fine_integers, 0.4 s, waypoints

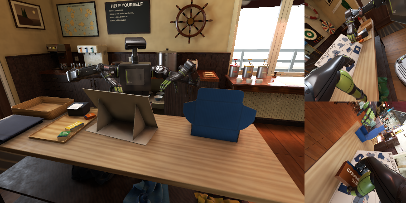R 418 -108 156, 24 -9 -97, 33 94 0, 53, tips 15 10 124, 21 78 126, 4 78 126, -13 78 121, -28 76 109. L 393 271 190, 5 -20 -98, -24 95 -20, 96, tips 15 12 123, 21 -106 124, 4 -107 125, -13 -107 121, -28 -104 102. Base. Camera 1453 154 518, -93 0 -36, 0 100 -1
41825,-10772,15554,4814,28459,-682,5301,1541,1035,12445,2102,7828,12566,401,7843,12555,-1259,7820,12137,-2764,7557,10911,39330,27099,18961,-3782,30762,-3157,9600,1523,1242,12293,2105,-10562,12392,443,-10714,12544,-1263,-10672,12123,-2815,-10418,10214,0,0,0

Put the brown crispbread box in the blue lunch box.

45905,3742,15545,4428,28517,-500,3894,1491,2259,12347,2090,7145,12502,409,7461,12499,-1242,7577,12101,-2757,7544,10911,39303,27190,18925,-3788,30760,-3173,9600,1514,1258,12337,2099,-10568,12388,437,-10693,12547,-1263,-10652,12128,-2823,-10407,10223,-7,-4,0
